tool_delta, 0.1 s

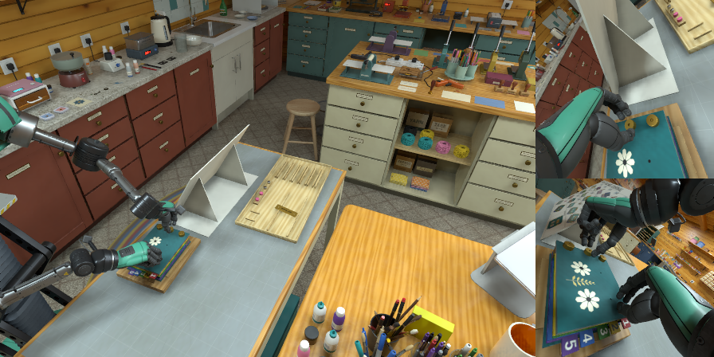R -358 896 712, 36 91 22, 75 -42 50, 2, tips 15 39 124, 23 56 126, 6 56 126, -10 40 66, -21 39 60. L -337 889 864, -1 100 1, -8 1 -100, 23, tips 15 -29 124, 24 -66 125, 6 -66 125, -10 -41 62, -21 -39 57. Base. Camera 977, 1 61 79, 100 -1 0

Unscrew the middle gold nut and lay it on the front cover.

R499495507501500500514t498486503i500499500m500499500r500500500l500500500 L502500505500500515507t500504501i500497500m500498500r500500502l500500502 B500500500
